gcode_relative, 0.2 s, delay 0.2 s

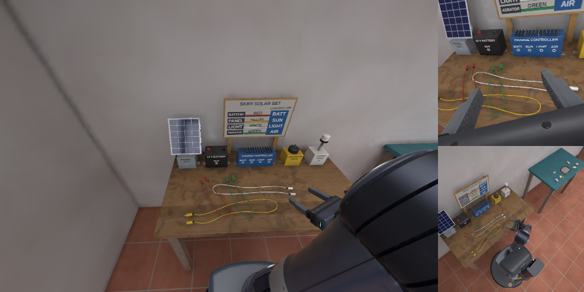R 307 -166 288, 87 30 -40, 37 -93 9, 82. Base. Camera 25 149 754, 78 -4 -62, -5 -100 0

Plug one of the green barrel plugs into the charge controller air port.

G91 G1 X33.2 Y18.7 Z-23.6 A0.2 B1.7 C-0.3 S50.4
